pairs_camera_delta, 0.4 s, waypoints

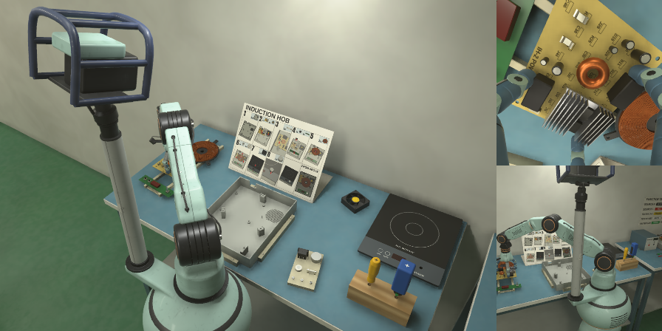R -305 -13 1792, 5 76 64, 57 -55 61, 114, tips 0 -61 148, 60 33 147, -58 30 148. Base. Camera 1201, -4 -76 -64

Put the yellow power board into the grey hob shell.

position x=+0 y=-5 z=-4 rotation rx=-0.1 ry=+0.0 rz=+0.0 grip=-15 thumb thumb_x=+0 thumb_y=+15 thumb_z=+0 index index_x=-29 index_y=-15 index_z=+0 middle middle_x=+27 middle_y=-8 middle_z=+0 | base forward=+0 left=+0 turn_left=+0.0
